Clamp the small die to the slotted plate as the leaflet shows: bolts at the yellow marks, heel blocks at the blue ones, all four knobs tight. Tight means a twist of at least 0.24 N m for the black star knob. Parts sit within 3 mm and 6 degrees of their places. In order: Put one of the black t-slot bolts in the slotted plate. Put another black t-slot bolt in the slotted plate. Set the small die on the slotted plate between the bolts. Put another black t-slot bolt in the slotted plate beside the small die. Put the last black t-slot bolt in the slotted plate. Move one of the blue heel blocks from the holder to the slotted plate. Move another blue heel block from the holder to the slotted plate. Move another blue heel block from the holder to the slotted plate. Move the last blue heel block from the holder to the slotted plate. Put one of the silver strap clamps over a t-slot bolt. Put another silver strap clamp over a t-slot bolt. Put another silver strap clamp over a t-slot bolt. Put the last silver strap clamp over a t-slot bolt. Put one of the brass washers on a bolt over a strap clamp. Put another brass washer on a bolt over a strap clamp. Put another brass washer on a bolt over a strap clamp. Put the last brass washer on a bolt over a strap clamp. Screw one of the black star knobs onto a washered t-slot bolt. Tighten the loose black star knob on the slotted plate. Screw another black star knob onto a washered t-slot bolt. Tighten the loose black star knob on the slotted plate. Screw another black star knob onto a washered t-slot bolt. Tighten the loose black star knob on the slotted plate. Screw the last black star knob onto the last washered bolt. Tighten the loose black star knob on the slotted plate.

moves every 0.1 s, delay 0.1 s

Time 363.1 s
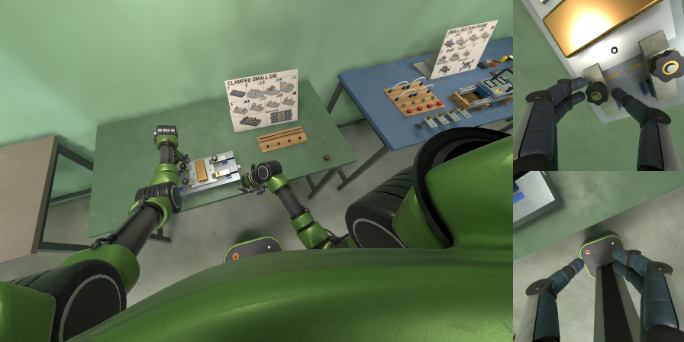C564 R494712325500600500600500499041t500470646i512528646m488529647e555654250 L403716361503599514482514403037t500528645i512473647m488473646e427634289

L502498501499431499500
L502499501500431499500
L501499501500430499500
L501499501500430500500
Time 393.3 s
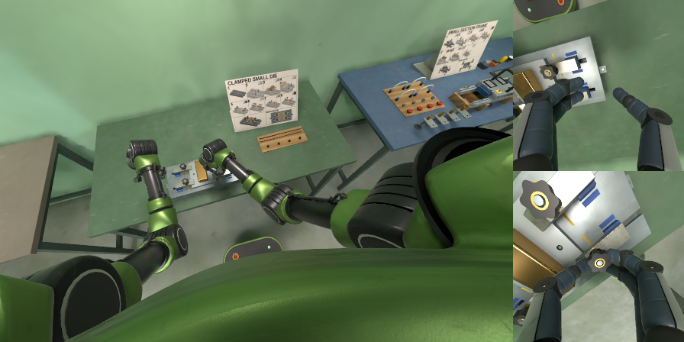C564 R449716352513599494592485465020t500480645i512519647m488516646e520645289 L381697340501600500400501504042t500530645i512471646m488471647e432650259

hold
hold
hold
hold
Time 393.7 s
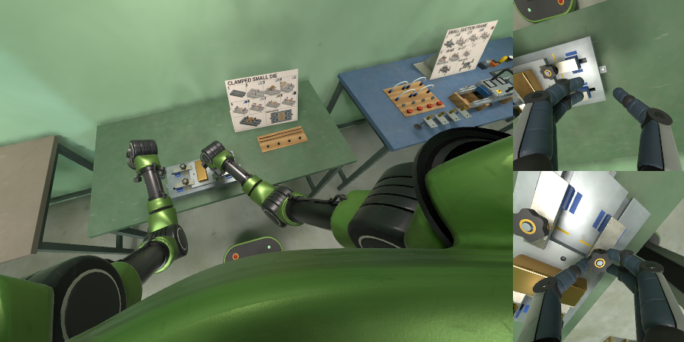C564 R449716352511599492581487443020t500480645i512519647m488516646e520645288 L381697340501600500400501504042t500530645i512471646m488471647e432650259

R501499499500499500500t500505499i500495499m500497499
R501499499500498500500t500499500i500499500m500499500
R501499499500497500500t500498500i500502500m500502500
R501499499500495500500t500497500i500503500m500503500
R502499499500485500500t500497500i500504500m500505500
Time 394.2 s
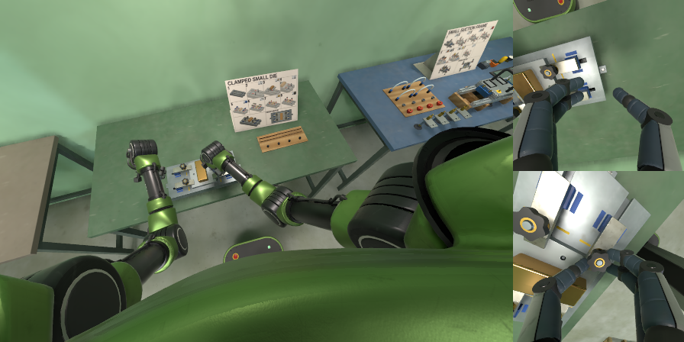C564 R449716352511599492582487445023t500478646i512520647m488517646e520645288 L381697340501600500400501504042t500530645i512471646m488471647e432650259

R502499498500471500500t500494500i500507500m500509500
R502499497500453500500i500505499
R502499497500440500500
R502499498500432500500
